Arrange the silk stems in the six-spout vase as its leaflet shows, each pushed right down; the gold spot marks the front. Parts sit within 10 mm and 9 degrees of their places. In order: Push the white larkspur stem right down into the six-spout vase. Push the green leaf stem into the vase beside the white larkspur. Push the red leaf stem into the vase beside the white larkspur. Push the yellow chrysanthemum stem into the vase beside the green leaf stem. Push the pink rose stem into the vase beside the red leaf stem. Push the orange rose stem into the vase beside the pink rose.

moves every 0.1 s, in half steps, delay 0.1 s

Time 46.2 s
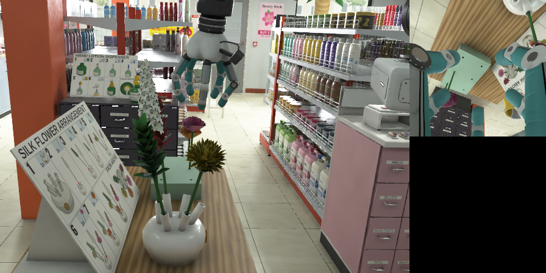C516 R500540471492599514406488531078t500453646i545485646m528538646r473538646l456485646e582412466

R490518609492512497500
R492520608493512497500
R491520606494512499500
R491524604494512499500
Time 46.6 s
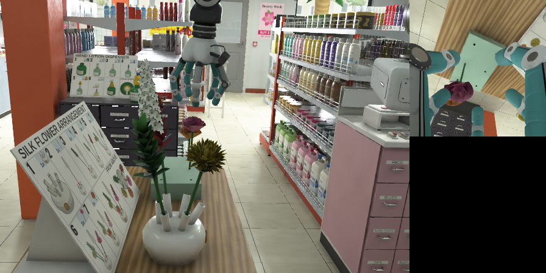C516 R497545494495600508409493541078t500453646i545485646m528538646r473538646l456485646e576417477

R493528600494510499500
R493530588494508499500
R494530570496508499500
R498528543
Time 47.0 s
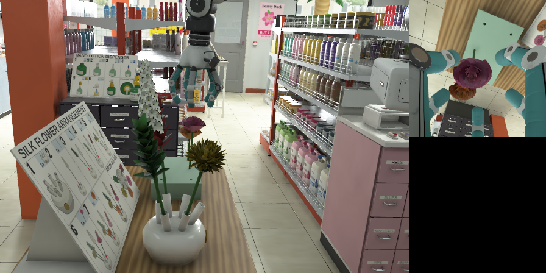C516 R495551515497600503412496548078t500453646i545485646m528538646r473538646l456485646e570424488

R501524522500502500500
R501512508
R502502502
hold
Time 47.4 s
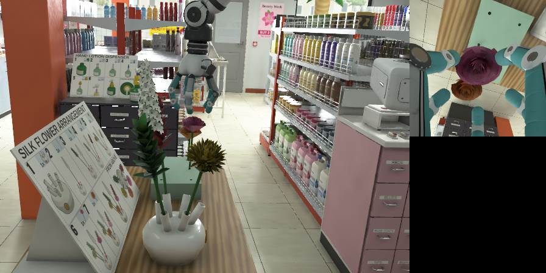C516 R494555519498600502413497549078t500453646i545485646m528538646r473538646l456485646e568426490

hold
R502510500500500502500
R502524500
R502536500
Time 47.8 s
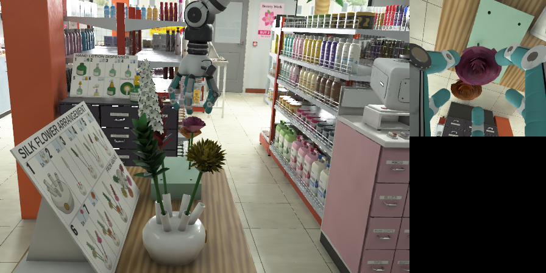C516 R494557519497600502413496549078t500453646i545485646m528538646r473538646l456485646e567427490

R500542500t500501500i499501500m499499500r501499500l501500500
R502534500t500504500i496502500m497496500r503496500l504501500
R502524502
R502510502t500504500i495501500m497496500r503496500l504502500
